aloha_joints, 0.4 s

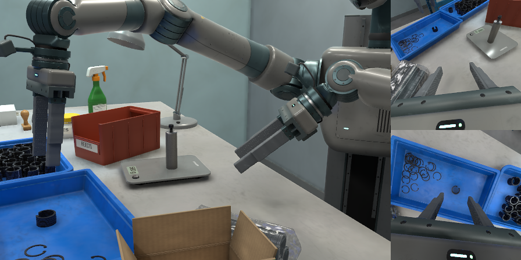R joints -54 138 32 48 127 -78 22, 722 -605 145, 12 -7 -99, -50 -86 0, 70. L joints 89 6 -81 108 -113 54 -147, 517 -270 114, 20 -74 -65, -97 -25 0, 80. Torso joints 519. Camera 1288 -74 379, -90 -35 -25, -37 93 0
[1.560, 0.112, -1.421, 1.890, -1.976, 0.949, -2.563, 0.62, -0.944, 2.417, 0.557, 0.840, 2.225, -1.370, 0.385, 0.55, 0.519]

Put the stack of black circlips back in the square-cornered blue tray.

done
